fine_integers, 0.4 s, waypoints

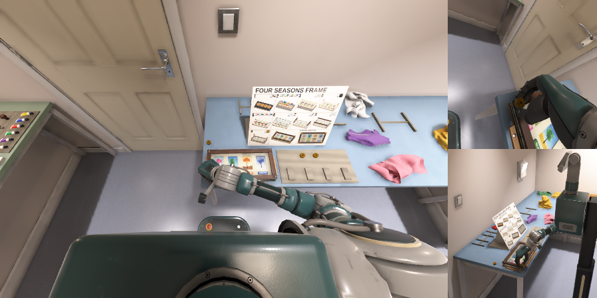R 323 68 832, 0 0 -100, 69 73 0, 15, tips 11 32 123, 23 63 125, 6 61 124, -10 42 56, -22 42 51. Base. Head 0 62. Camera 119 -5 1495, 47 0 -88, 0 -100 0
32317,6829,83223,11630,29156,-44,1518,1131,3183,12340,2327,6288,12478,584,6114,12406,-987,4245,5605,-2187,4163,5124,0,0,0,6,10812

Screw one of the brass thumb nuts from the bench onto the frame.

32069,7577,83409,21283,23126,161,36,1694,4741,11798,2237,5644,12266,582,5527,12122,-996,4265,5578,-2133,4129,5150,-3,20,4,2,10810
